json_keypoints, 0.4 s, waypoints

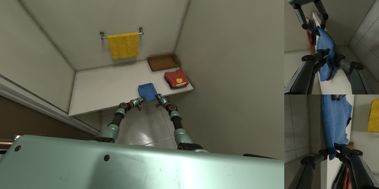R 606 -99 20, 78 43 -46, 40 23 89, 2, tips 0 -9 146, 12 10 147, -12 9 147. L 562 29 20, 64 -63 -44, -31 31 -90, 3, tips 0 11 146, 12 -10 148, -12 -10 148. Base. Head 5 57. Camera 123 6 790, 54 5 -84, 9 -100 0
{"right": {"points": [512.1, -150.6, 74.6, 601.3, -101.6, 10.2, 609.9, -96.6, 29.5], "thumb": [0.0, -9.1, 146.3], "index": [11.5, 10.3, 147.0], "middle": [-11.5, 9.1, 147.1]}, "left": {"points": [485.5, 104.4, 72.7, 558.8, 32.4, 9.6, 566.0, 25.2, 30.4], "thumb": [0.0, 10.5, 146.1], "index": [11.5, -9.8, 148.1], "middle": [-11.5, -9.5, 147.9]}, "base": [0.0, 0.0, 0.000], "head": [0.087, 0.995]}

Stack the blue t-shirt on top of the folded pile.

{"right": {"points": [583.0, -137.5, 193.9, 686.0, -95.6, 147.5, 691.6, -92.9, 167.0], "thumb": [0.0, 22.5, 125.6], "index": [11.5, -15.1, 133.5], "middle": [-11.5, -16.6, 133.4]}, "left": {"points": [570.8, 115.1, 203.5, 642.5, 36.3, 147.3, 647.8, 30.6, 165.8], "thumb": [0.0, -21.4, 125.7], "index": [11.5, 17.4, 133.1], "middle": [-11.5, 17.6, 132.5]}, "base": [0.1, 0.2, 0.000]}
